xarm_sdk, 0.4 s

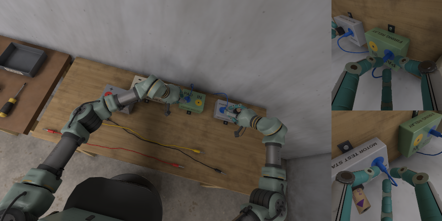R 661 -396 104, 49 49 -72, 51 51 70, 20, tips 0 -23 146, 13 8 146, -13 8 147. L 649 -140 116, 32 -58 -75, -46 59 -66, 20, tips 0 23 147, 13 -7 146, -14 -8 146. Base. Camera 232 -69 898, 39 -1 -92, 24 -96 11
right.set_servo_cartesian([661.1, -396.0, 104.2, 136.0, 0.2, 134.9])
right.set_gripper_position(119)
right.move_thumb(0.0, -22.8, 146.2)
right.move_index(13.4, 7.7, 146.1)
right.move_middle(-13.4, 7.8, 146.9)
left.set_servo_cartesian([649.1, -139.8, 115.6, -138.8, -4.5, -145.9])
left.set_gripper_position(120)
left.move_thumb(0.0, 23.0, 146.8)
left.move_index(13.4, -7.4, 146.5)
left.move_middle(-13.6, -7.7, 146.4)
base.move(0.0, 0.0, 0.0)

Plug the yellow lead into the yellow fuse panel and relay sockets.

right.set_servo_cartesian([600.6, -372.1, 128.8, 153.9, 5.8, 145.0])
right.set_gripper_position(118)
right.move_index(13.7, 7.5, 146.2)
right.move_middle(-13.1, 7.8, 146.7)
left.set_servo_cartesian([577.9, -44.1, 139.4, -158.0, 0.9, -153.4])
left.set_gripper_position(121)
left.move_index(13.3, -7.1, 145.7)
left.move_middle(-13.5, -7.6, 146.4)
base.move(0.0, -0.1, 0.0)
